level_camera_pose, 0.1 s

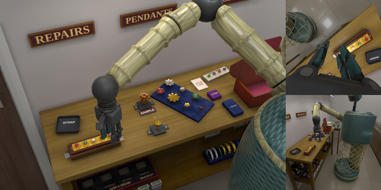R -124 940 762, 1 100 0, -82 1 57, 34. Base. Camera 1095, 0 70 72, 100 1 0
R469735440501600500418501557034 B500500500

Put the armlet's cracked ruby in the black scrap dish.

R465738451500600500435500576034
